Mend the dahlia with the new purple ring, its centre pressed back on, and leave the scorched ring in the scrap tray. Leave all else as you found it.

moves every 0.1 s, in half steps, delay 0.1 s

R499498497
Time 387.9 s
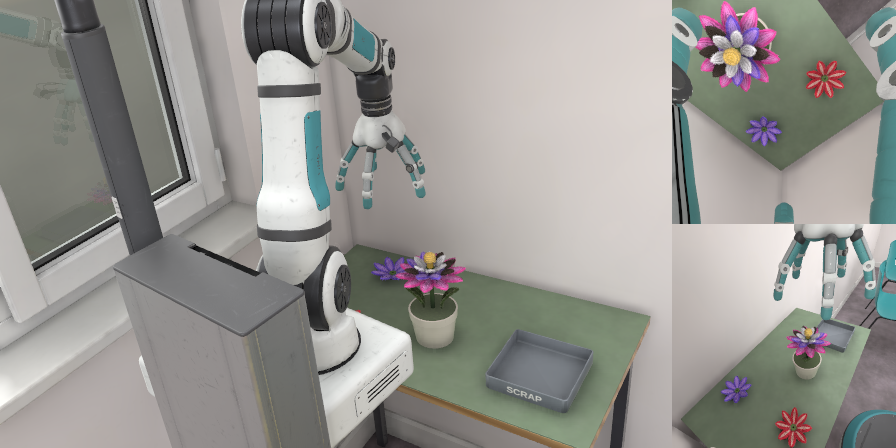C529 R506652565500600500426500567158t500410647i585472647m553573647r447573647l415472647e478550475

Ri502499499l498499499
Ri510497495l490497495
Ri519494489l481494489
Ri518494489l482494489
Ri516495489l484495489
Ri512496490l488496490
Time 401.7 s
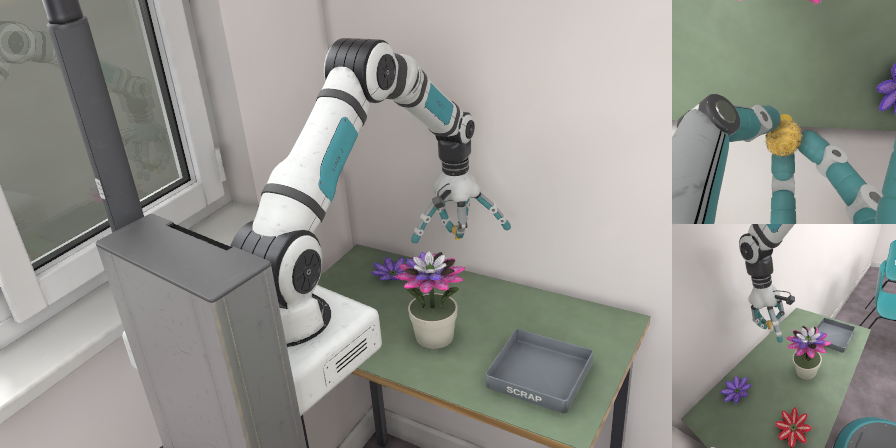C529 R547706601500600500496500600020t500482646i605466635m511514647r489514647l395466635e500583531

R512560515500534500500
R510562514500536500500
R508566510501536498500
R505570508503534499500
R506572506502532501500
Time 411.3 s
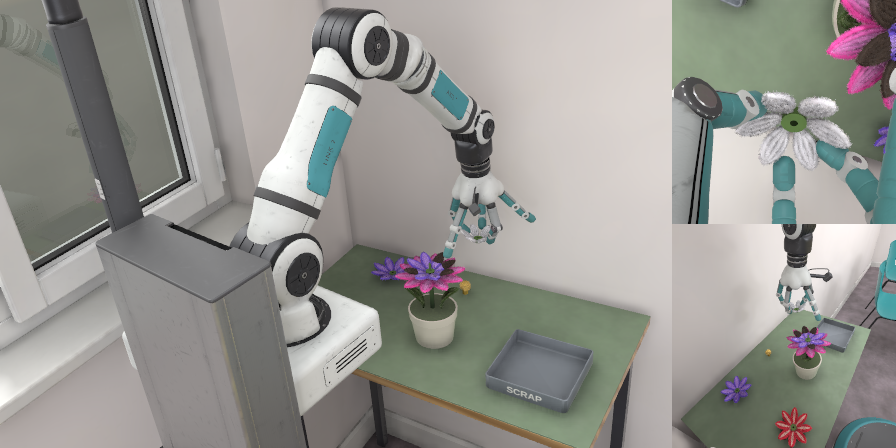C529 R559694576506600505459498591046t500468646i604466637m520527646r483523646l396466637e498567513

R556556512499482502500
R541572510498488499500
R529586507501494498500
R519594503501498498500
R512596500
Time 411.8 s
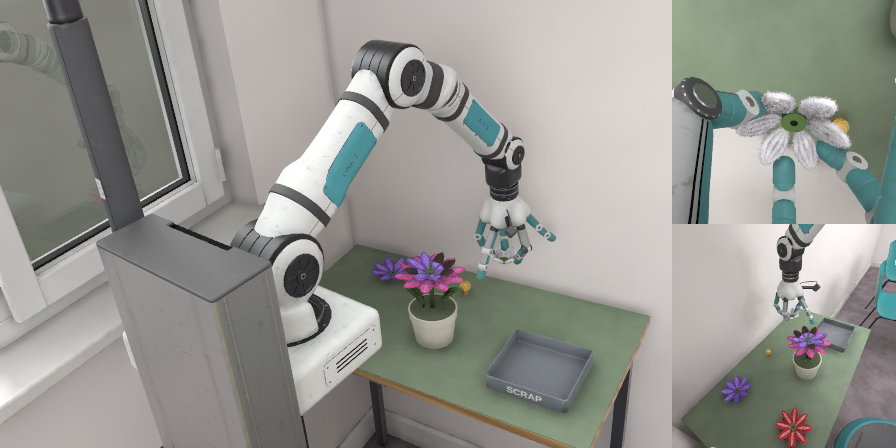C529 R571713580504600505448498586046t500468646i605466636m520527646r483523646l396466637e512584521

R504594500m498498499l495498496
R503590499
R501580498
R499570497
R498554499
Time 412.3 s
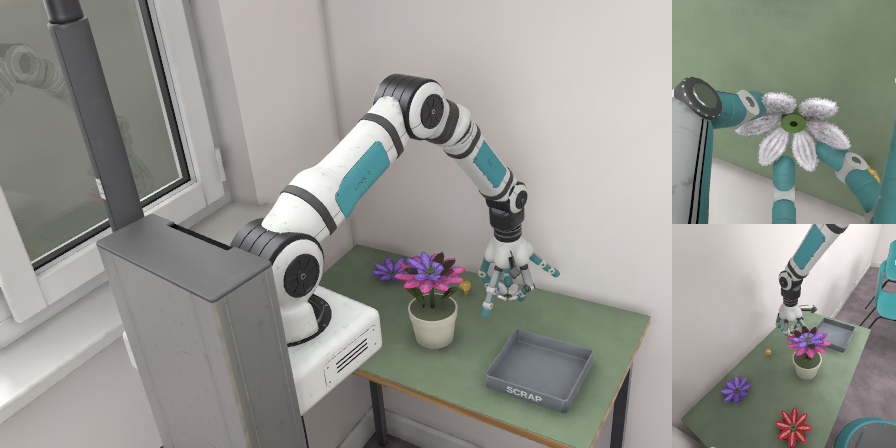C529 R573738580504600504448499586046t500468646i605466636m519527646r483523646l392465634e519601528

R498542499
R499530497
R499522497
R501514498
R499510497t500501500m500498500
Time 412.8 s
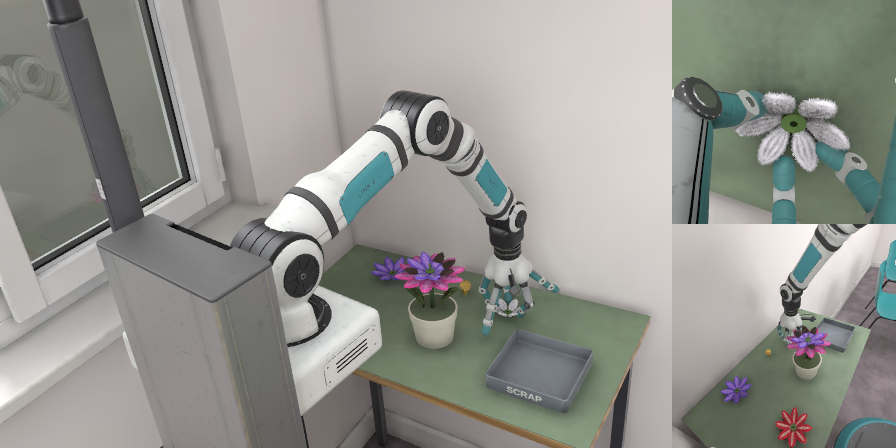C529 R573748580505600505448499586046t500468646i605466636m519527646r483523646l391465633e521609530

Rm500499500
Rt500499500m500501500
Rm500501500r499501500
Rt500499500m501501500
Rt500498500m501501500r499502500
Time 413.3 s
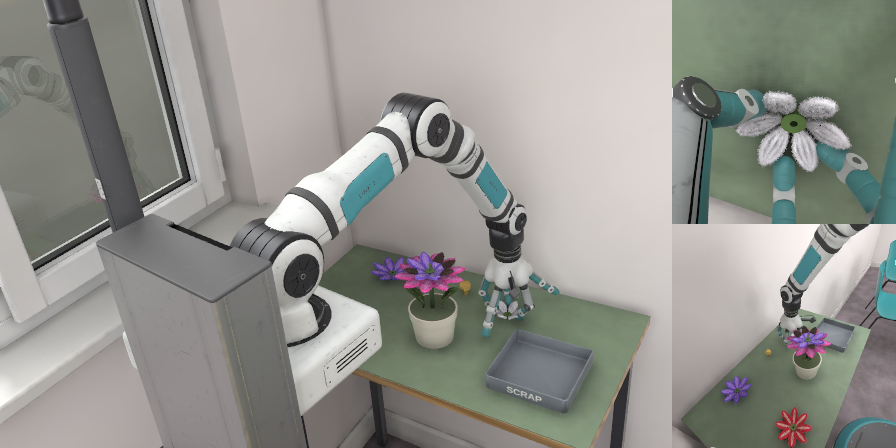C529 R573749580505600505448499586048t500467646i605466636m519528646r483523646l391465633e521610530

Rt500496500m502503500r498503500
Rt500493500i502499498m504505500r495507500l499500499
Ri505498496m504504500r495507500l497499497
Ri506498495m502502500
Rm501500500
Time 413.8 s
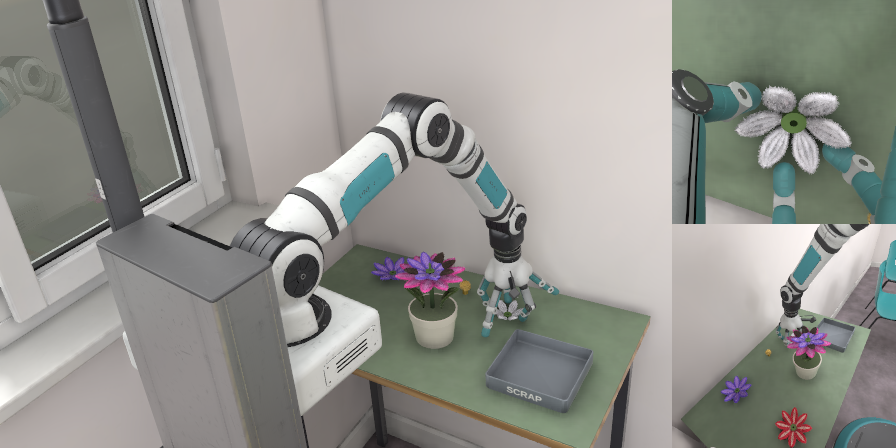C529 R573749580505600505448499586061t500461647i608465633m523533647r478530646l392465633e521610530

Ri503499497r499502501
Rl496499496
hold
Ri501500499
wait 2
R498486499t500497500m502503500r498503500
R498472499t500493500m504505500r496505500
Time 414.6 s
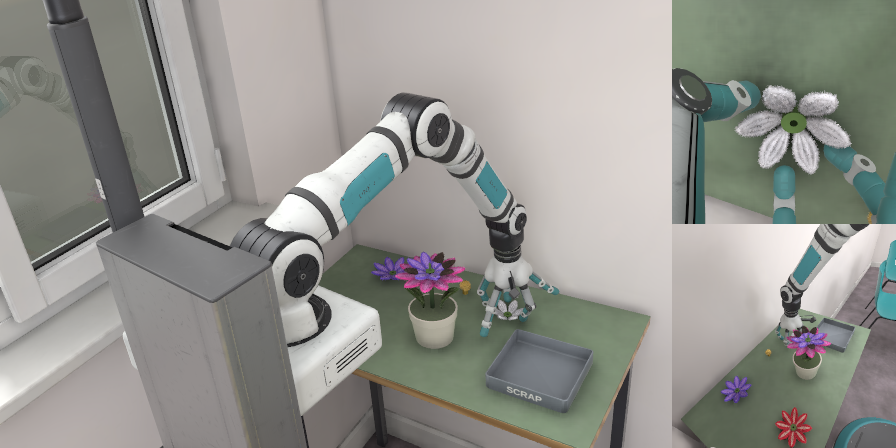C529 R573749580505600505448499586064t500460646i612464629m524533647r477533647l392465633e521610530

R499454497t500490500m506508500r494508500
R499438497499502502500t500492500r495507500
R501418498499504502500
R501406498499504502500
R499400497498506503500m501501500
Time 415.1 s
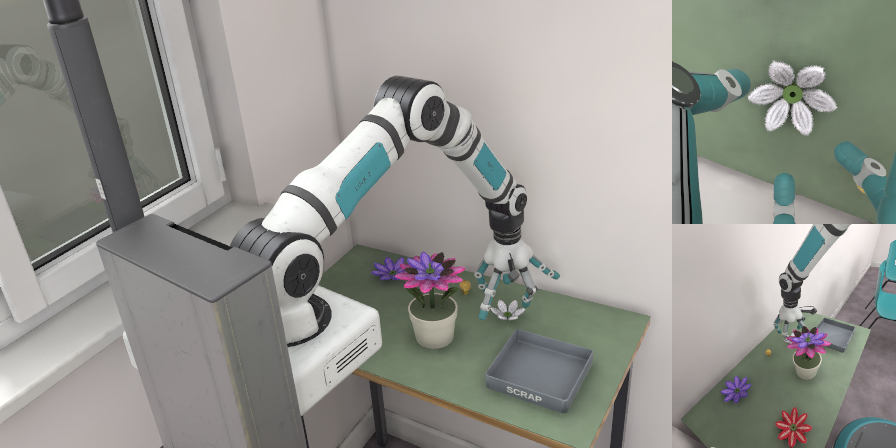C529 R573735580504600504450499586083t500450647i612463629m529540647r471540647l392465633e519600528

R499398497498508503500
R499398497498508503500
R498400499497508505500
R495400497498510506500
R489404495500510504500
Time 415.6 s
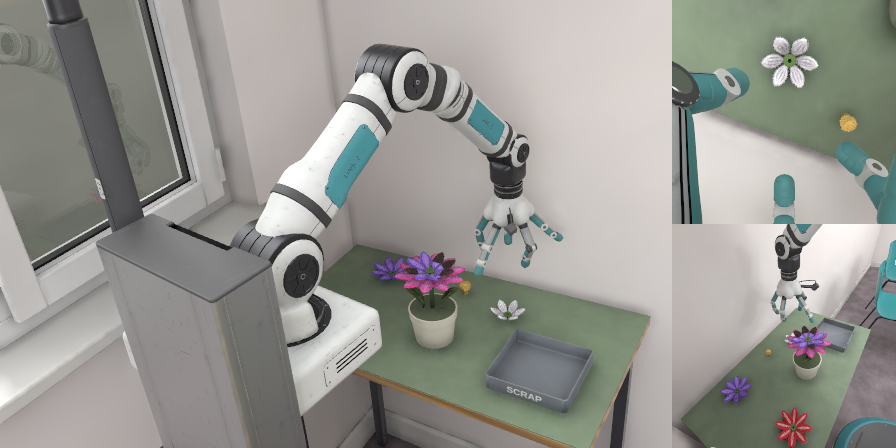C529 R573708580502600502456499590085t500449647i612463629m530541647r470541647l392465633e512585522

R475420491498508503500
R461440487498506503500
R442464482498506503500
R426486479498508503500
R413504476497508505500
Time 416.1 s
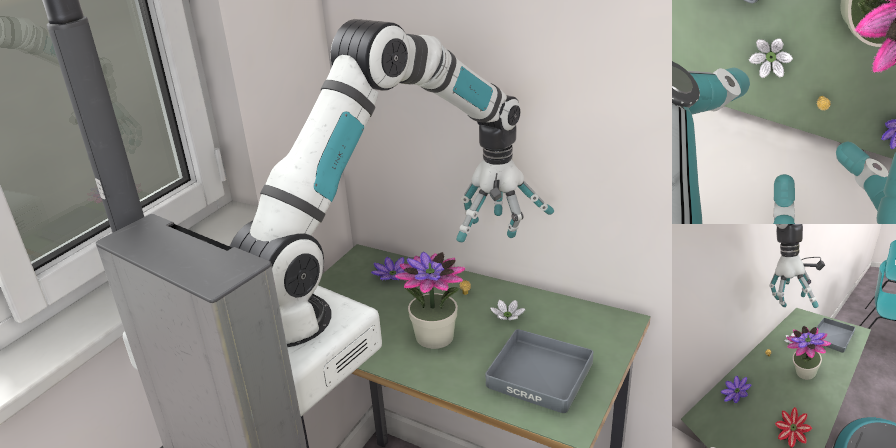C529 R564689578499600501463499593085t500449647i612463629m530541647r470541647l392465633e503572515

R407514474498508506500
R408520473500508504500
R410522474498508503500
R422522477
R439522480501504503500
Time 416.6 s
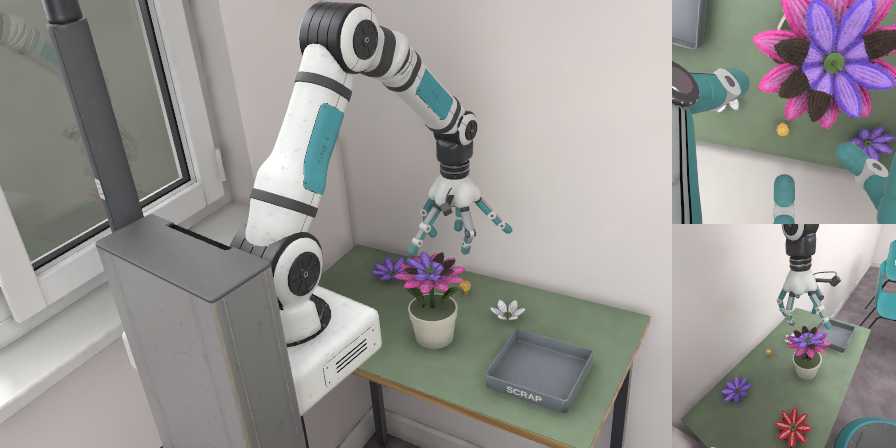C529 R539693571496600499470499596085t500449647i612464629m530541647r470541647l392465633e493564511

R465524487
R485522493
R497514498499500502500
hold
hold
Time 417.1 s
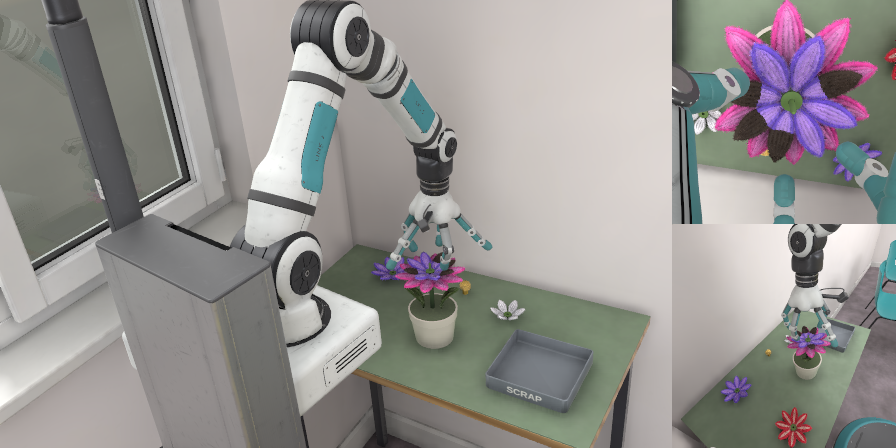C529 R530699569494600499472499596085t500449647i612464629m530541647r470541647l392465633e491563512

hold
R500502496500504500500
R500508496500508500500
R499518497500506500500
R501524498500504500500
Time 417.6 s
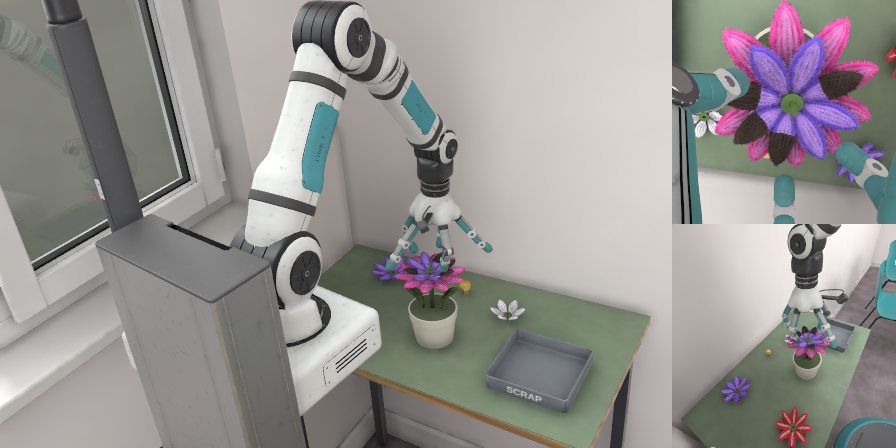C529 R530700569494600499475499597085t500449647i612464629m530541647r470541647l392465633e491564513

R501522498
R499518497503502499500
R499512497
R500508496500500500500
hold
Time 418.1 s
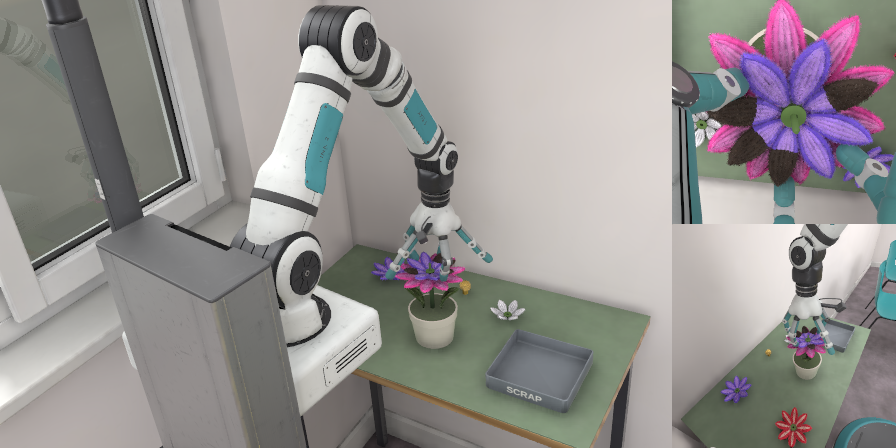C529 R530706569494600500478499597085t500449647i612464629m530541647r470541647l392465633e493566515

hold
Rt500502500m499499500r501498500
Rt500505500m497496500r503495500
hold
Rt500505500m497496500r503495500
Rt500505500m497496500r503496500
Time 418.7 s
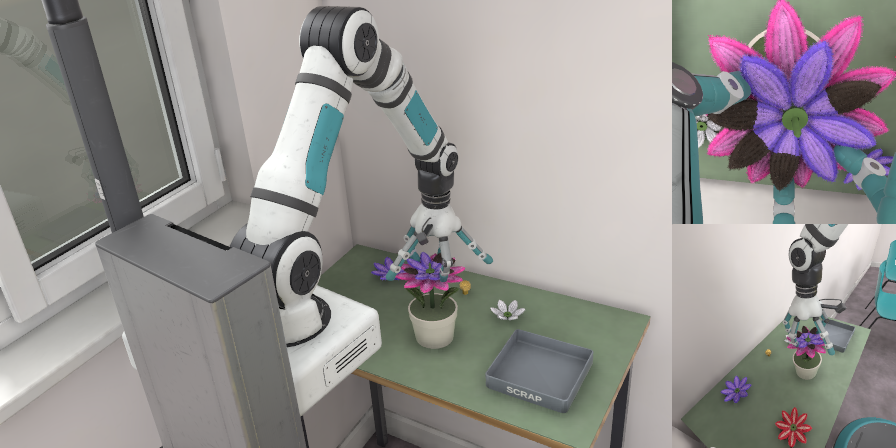C529 R530706569494600499477499597078t500453647i612464629m528538647r472538647l392465633e493567515

Rt500502499i499500501m499498499r502498499
Ri498501502l498499498
R501496498i497501503
R501492498t500502500i496501503m499499500r500499500l499499499
R499486497i496501503
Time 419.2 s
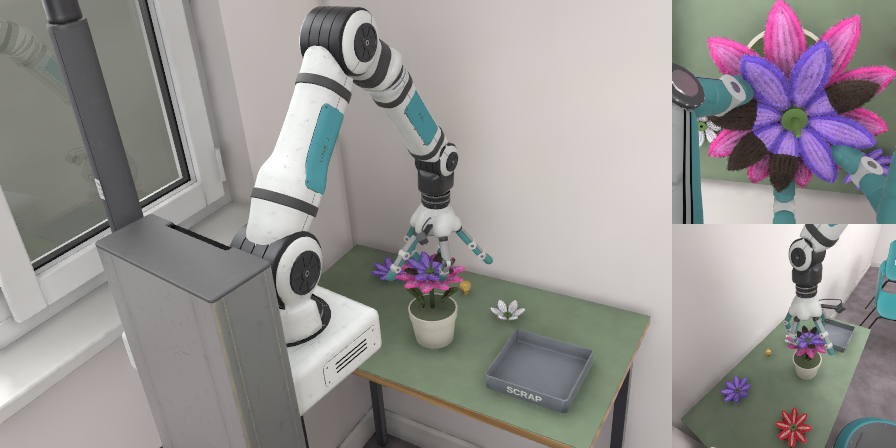C529 R530706569494600499477499597073t500455646i611464631m527537646r475535646l392465633e493567515

R499480497
R499476497
R501474498
R501474498i499500501m499498500l499500499
R501474498
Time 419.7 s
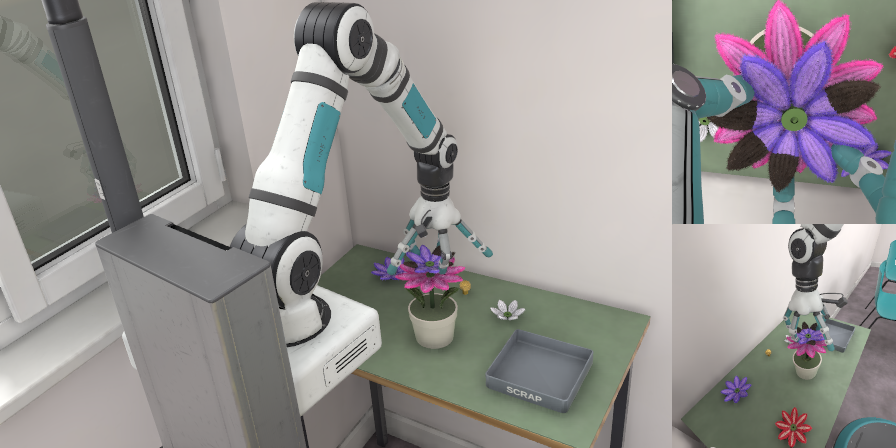C529 R530701569494600500477499597073t500455647i607465633m527537646r474535647l392464633e492564513

R499474497
R499476497t500502500r501499500
R499486497
hold
Rm498498500
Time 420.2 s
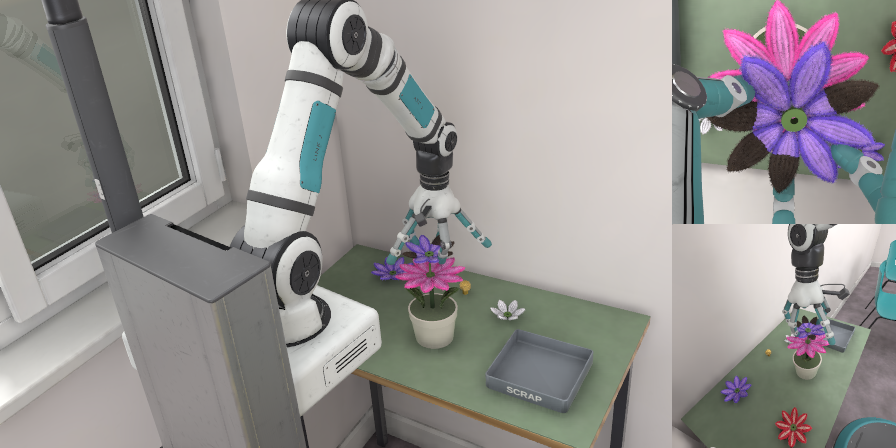C529 R530696569494600500477499597072t500456647i606465634m527537647r475534647l394465635e490562510

hold
R500496496
R504488493
R509482489500496500500
R521482478500494500500t500503499m499497499
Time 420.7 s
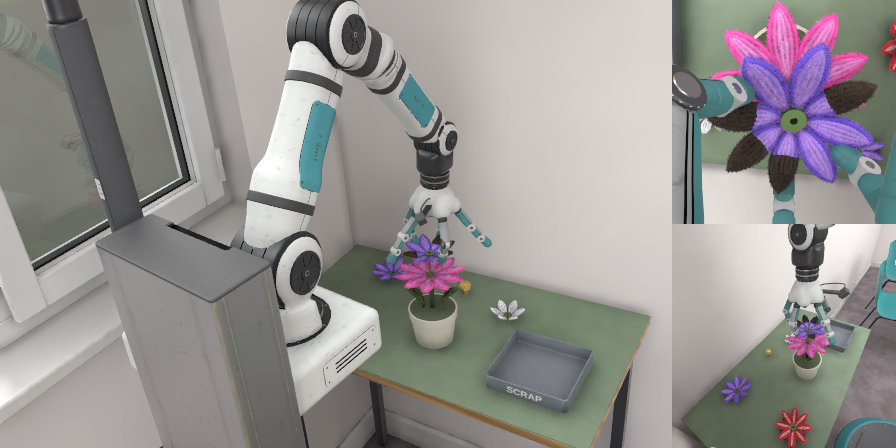C529 R530695568494600499477499597072t500456647i606465634m526537647r475534647l394465635e489562510

R536486466500492500500
R552498455499486502500
R562512447499482502500
R569526440499478502500
R572534435499472502500
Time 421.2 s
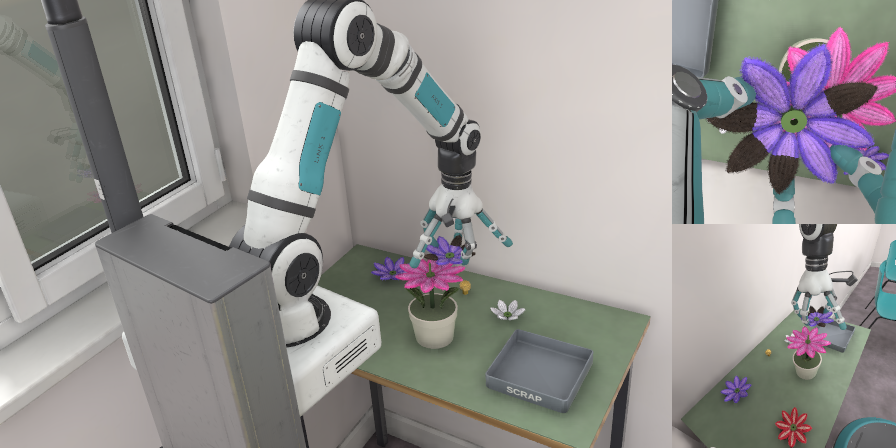C529 R541694559493600498467499594071t500456646i606465634m526537647r475534647l394465635e494562506

R573542433499470502500
R572548435498468499500
R569556440498468499500
R565560442497468501500
R561568444497470501500
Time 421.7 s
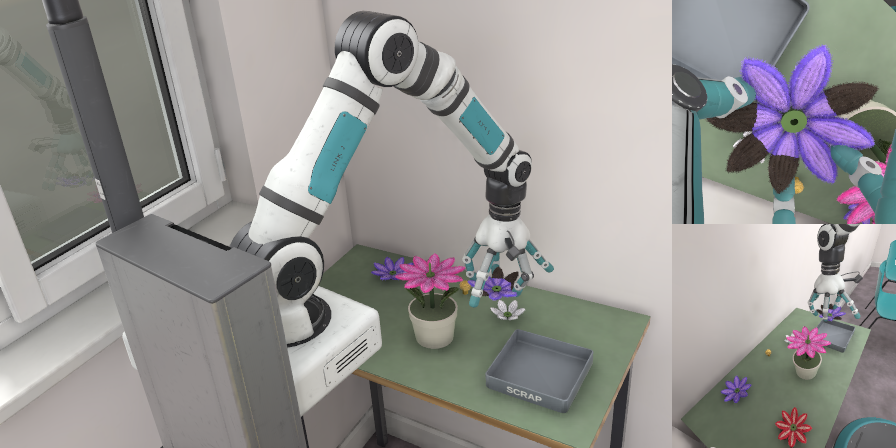C529 R561706542492600495441499581071t500456646i606465634m526537647r475534647l394465635e509570505

R555572450498472499500
R545574460498476499500
R535572468498480499500
R523564479498486499500
R513552487500490500500
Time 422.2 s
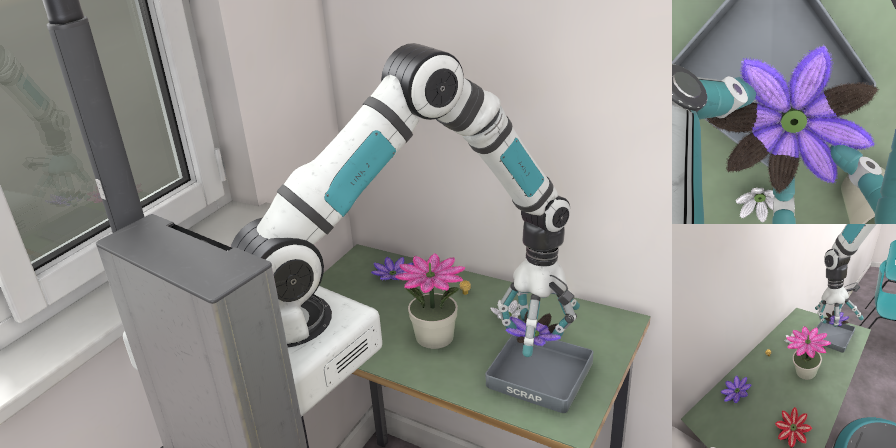C529 R576726530493599491423500564071t500456646i606465634m526537647r475534647l394465635e524584505

R506538494501492498500
R500526496
R499512497
R498502499
hold
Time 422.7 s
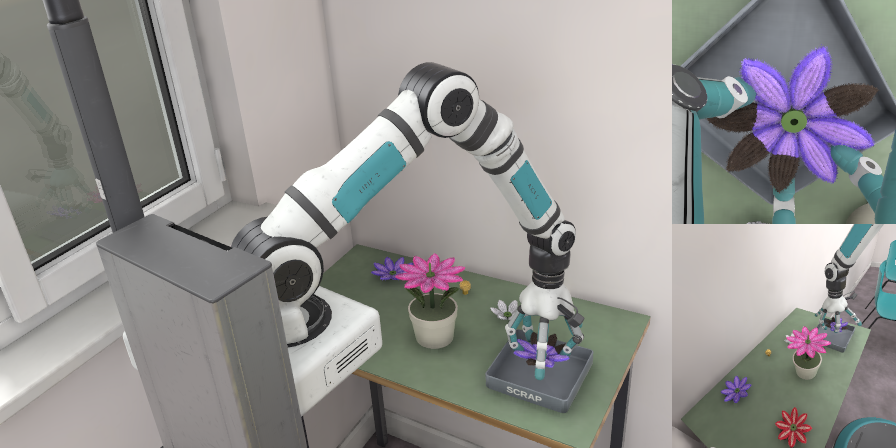C529 R578737528494599491419500559071t500456646i606465634m526537647r475534647l394465635e529591506

hold
hold
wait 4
R496504500501498498500
R493510500501496498500
R494522498503494499500
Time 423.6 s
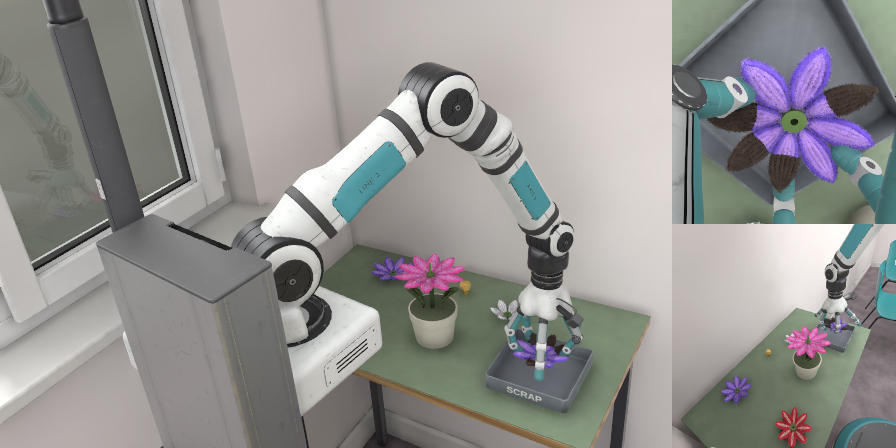C529 R578737528494599491419500559071t500456646i606465634m526537647r475534647l394465635e528591506

R495534497504494498500
R497536498
R498532499
R500524500
R498518499
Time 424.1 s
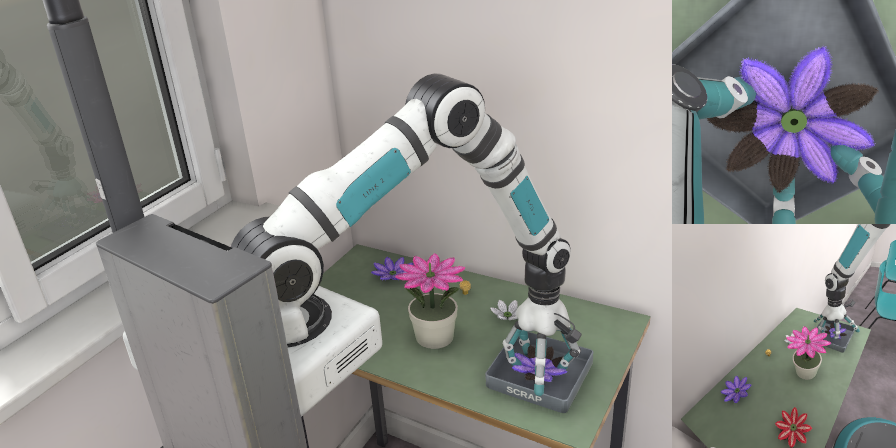C529 R577746528495600493417500556071t500456646i606465634m526537647r475534647l394465635e531597508

R498512499
R498508499t500501500r501499500l498500498
Rm500499500r500499500l499500499
Rt500499500m500501500r500501500l499500500
R499498497m501501500r499501500
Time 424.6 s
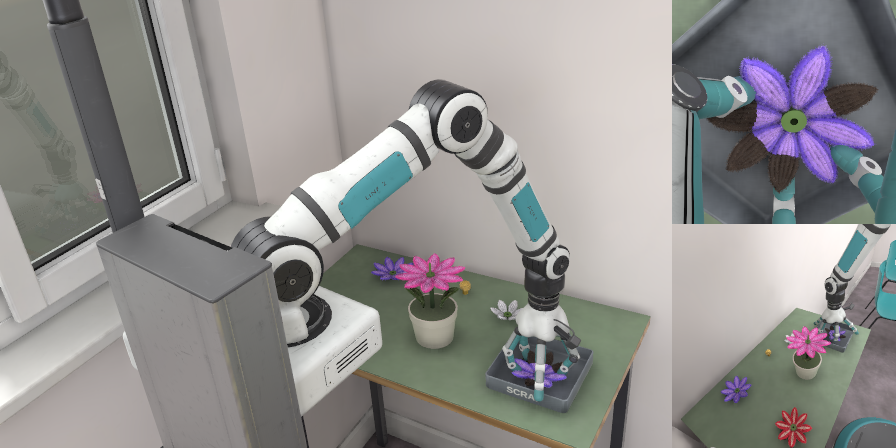C529 R577749528495600493417500556071t500456647i606465634m526537647r476533646l395466636e532599508

Rt500499500m501501500r499502500
Rt500499500m501501500r498502500
Rt500496500m502503500r498503500
Rt500493500i502499498m504506500r495507500l498499499
Ri504499497m504504500l496498497
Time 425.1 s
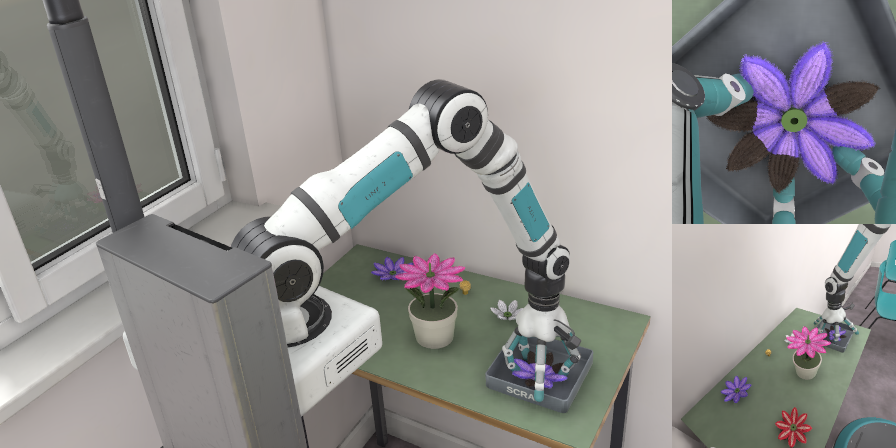C529 R577749528496600493417500556077t500453646i606465634m528539647r474536647l393465635e532599508

Ri505499496m502502500l496498496
Ri504499497l496499497
Ri503499498
Rl498500498
hold
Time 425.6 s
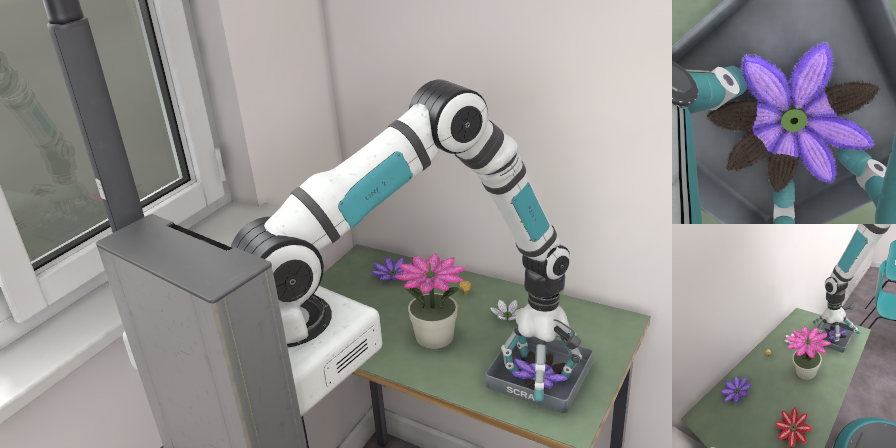C529 R577749528496600493417500556088t500448646i613463629m531542647r470542647l388464630e532599508

Rl498499498
Ri501500499l498499498
Rl496499496
R498496499l498499498
R498486499i502499498l497499497
R498472499t500501500m499499500r500499500l498499498
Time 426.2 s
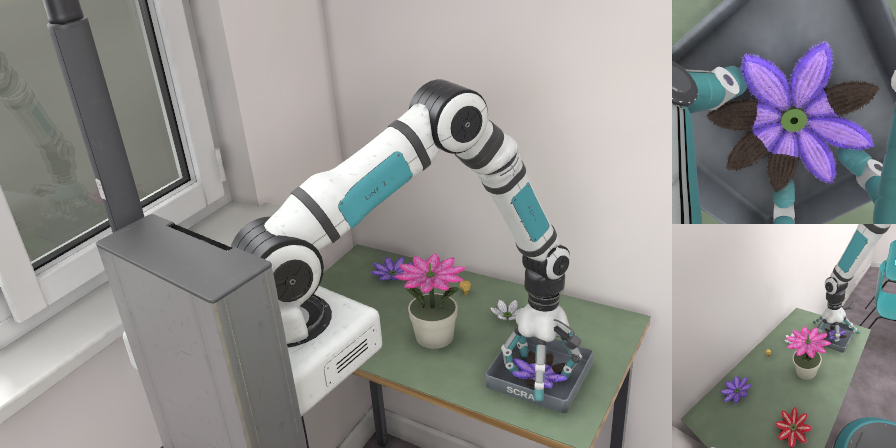C529 R577749528496600493417500556088t500448646i611464631m531542647r470542647l389464631e532599508

R498452499500502500500t500504500i501500499m498497500r502497500l499500499
R497432501500504500500t500501500i501500499m499499500r500499500l499500499
R497414505500510500500i501500499
R493404512500514500500l498499498
R486400522500518500500r500501500
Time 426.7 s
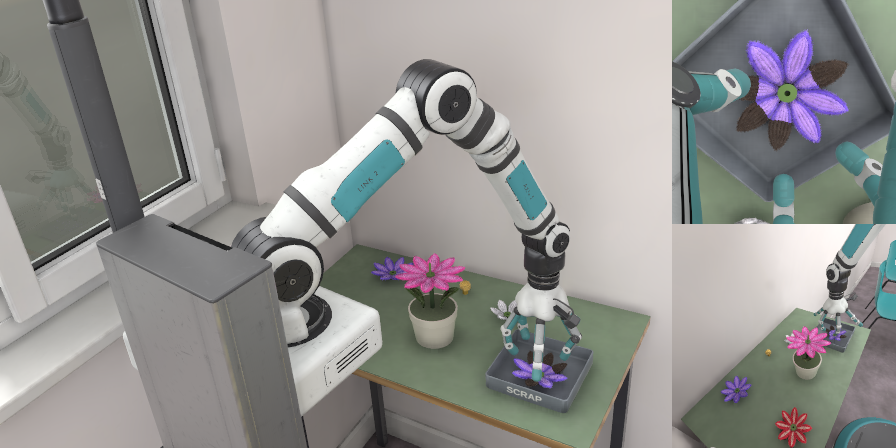C529 R576734529496600493419501559084t500450646i611464631m530541647r470540647l389464631e527588506

R478402531501520503500
R472410541501522503500l499500499
R468418551500524500500
R461428561500524500500
R457436568502526501500
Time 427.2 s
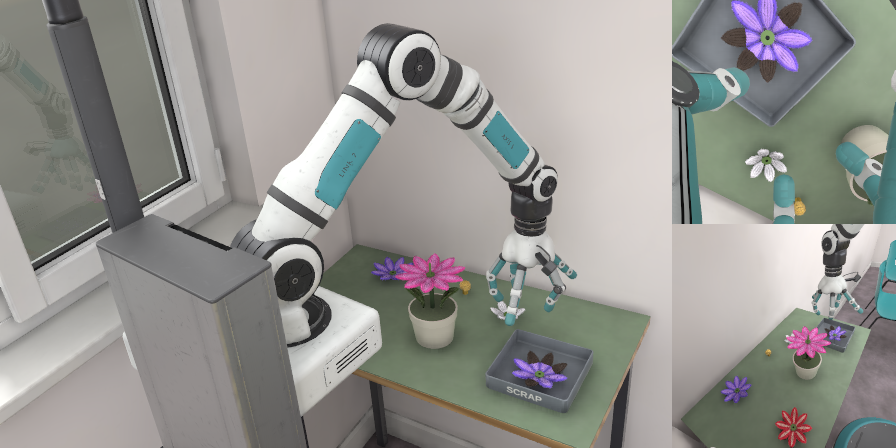C529 R570708539495600495433500574085t500449646i611464631m530541647r470541647l387463629e513573504

R455448575502528501500
R452458579500528500500
R449468581500528500500
R446476584502530501500
R446484584502532501500
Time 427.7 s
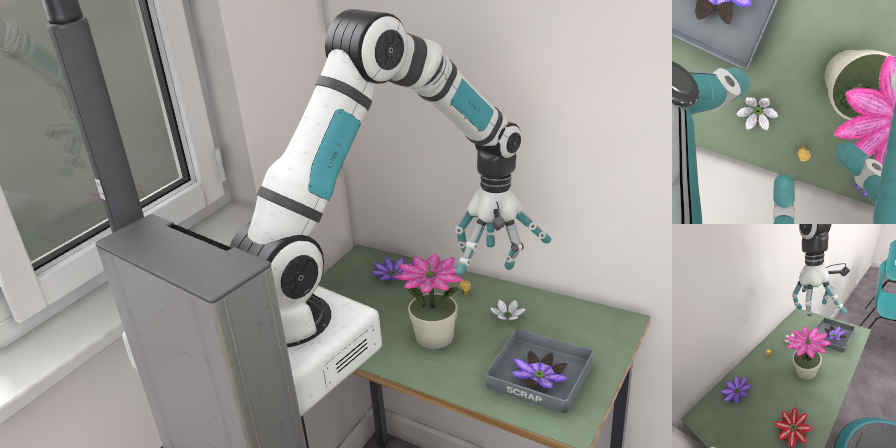C529 R557695560494600496454501589085t500449646i611464631m530541647r470541647l387463629e502568509

R446492584502532501500
R446500584502532501500
R448506586502530501500
R446512584501530498500
R446518584501532498500
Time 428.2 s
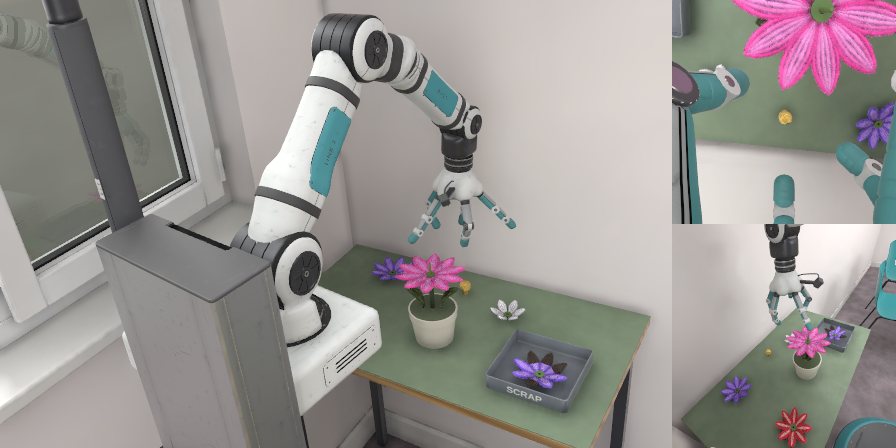C529 R542694584493600499483500599085t500449646i611464631m530541647r470541647l387463629e497571520

R448524583502532501500
R450530579502530501500
R451536578503528499500
R452542576503528499500
R454550573503528499500
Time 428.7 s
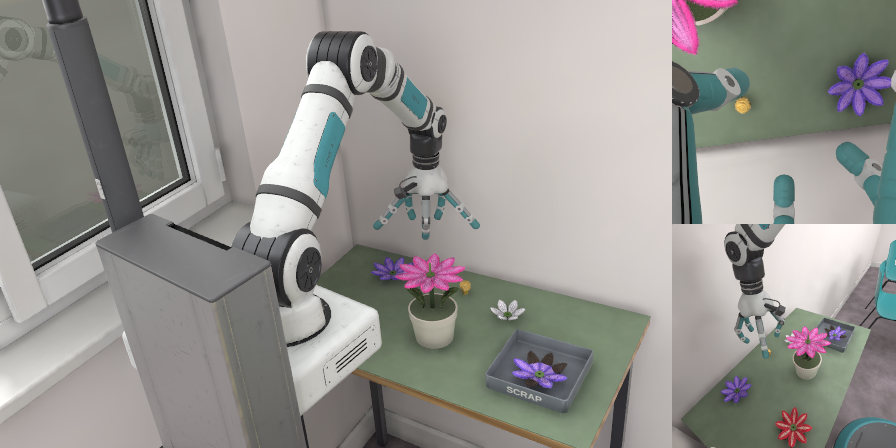C529 R528702608494600501512500599085t500449646i611464631m530541647r470541647l387463629e493581533

R458556570501526498500
R461562565500524500500
R463570559502522501500
R466578550503522499500
R473582539503520499500
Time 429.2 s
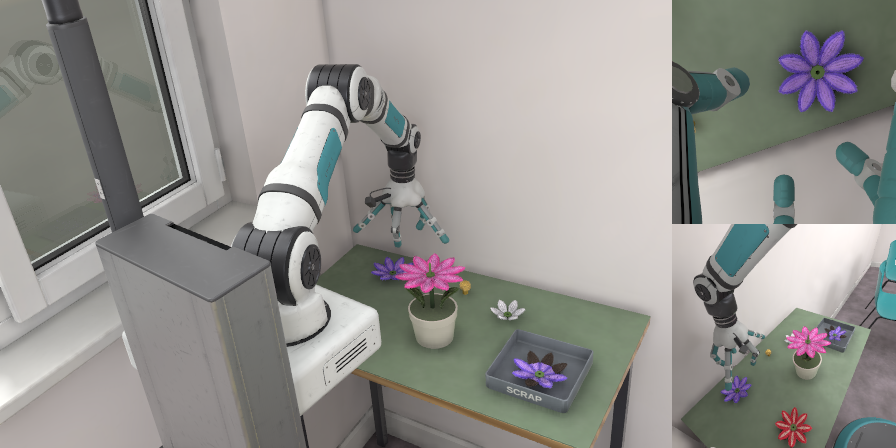C529 R516719627494600502536501593085t500449646i611464631m530541647r470541647l387463629e489599547

R483576527503514499500
R491566514503510499500
R495550504503508499500
R497532501
R500512500500502500500
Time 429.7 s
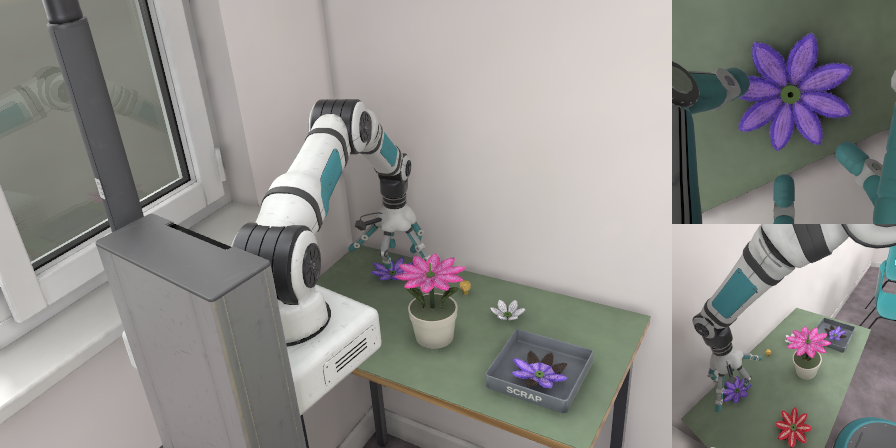C529 R511739635495600503549499587085t500449646i611464631m530541647r470541647l387463629e488616554

hold
hold
hold
R500498496
R502502497
R501510498
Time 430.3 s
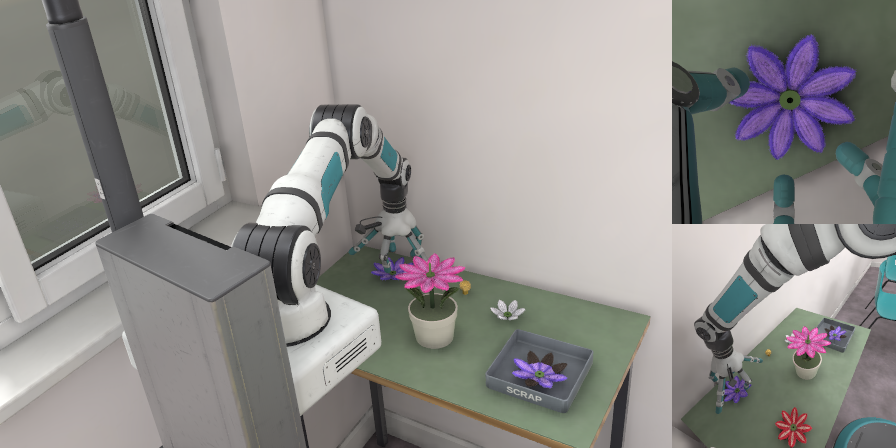C529 R511741635495600503549500587085t500449646i611464631m530541647r470541647l387463629e488618554

R501520498
R501528498
R501528498
R499522497
R499514497
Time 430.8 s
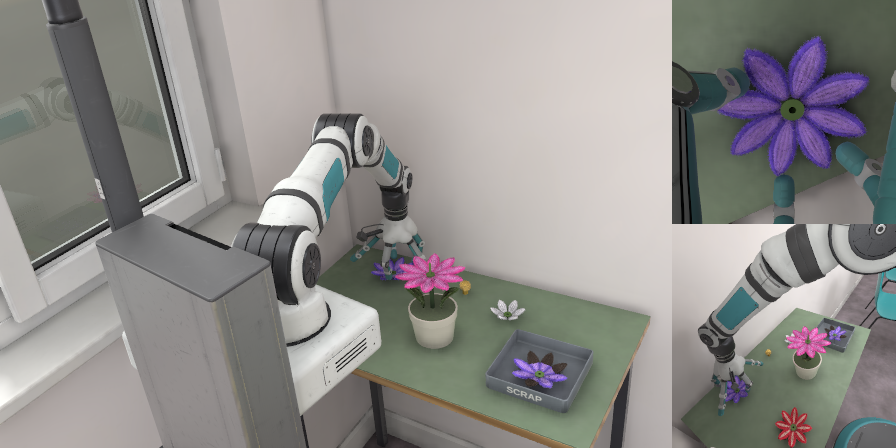C529 R511747635495600503549500587085t500449646i611464631m530541647r470541647l387463629e488624555

R499508497
R499504497
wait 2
Rt500502500m499498500r501499500
Rt500505500m497496500r503496500
hold
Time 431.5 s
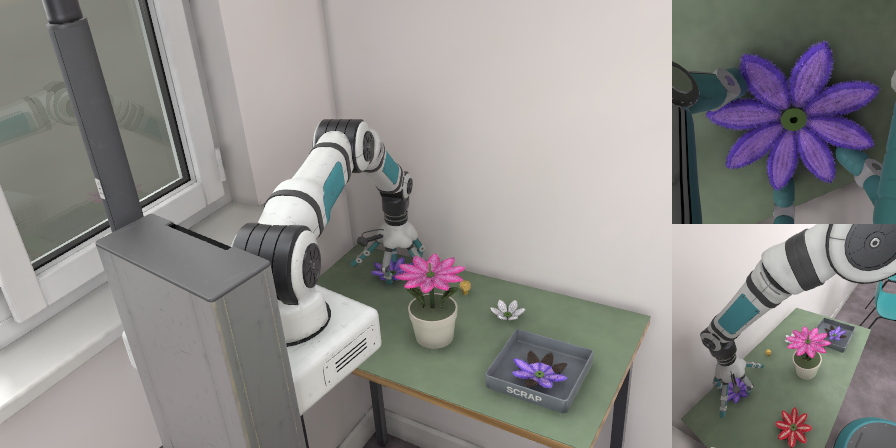C529 R511750635495600503549500587085t500450646i611464631m529541647r470541647l387463629e488626555

Rt500505500m497496500r503496500
Rt500505500m497496500r503496500
Rt500501500i501500499m499498500r500499500l501500501
Rl503501502
R501494498t500502499i499500500m499496499r500499500l503501503
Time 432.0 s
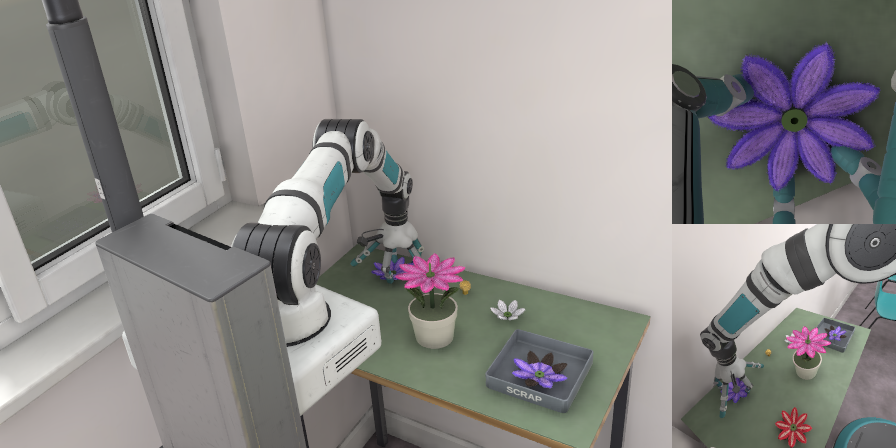C529 R511750635495600503549500587075t500455647i611464631m527538647r474536647l387463629e488626555

R501492498t500503499r501499500
R499484497l503501502
R500478496l501500501
R499472497
R499468497i504499497l501500501
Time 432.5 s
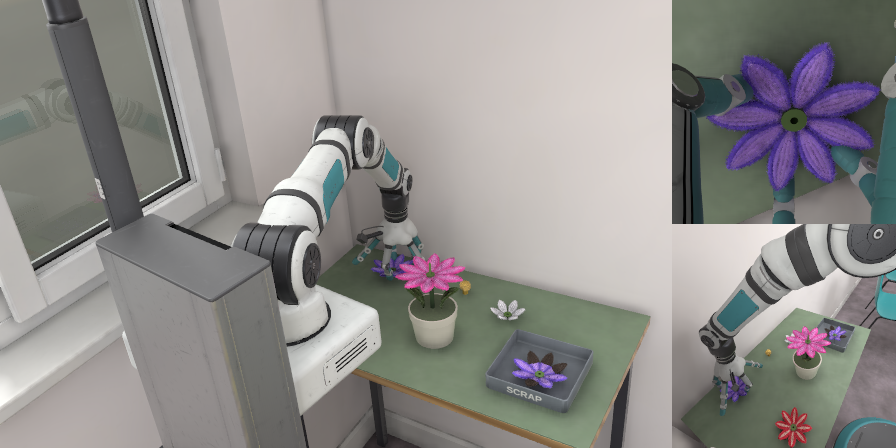C529 R511747635495600503549499587074t500454646i606465635m527538647r474535647l392465633e488624555

R499466497l501500500
R499468497
R499480497l500501500
hold
hold
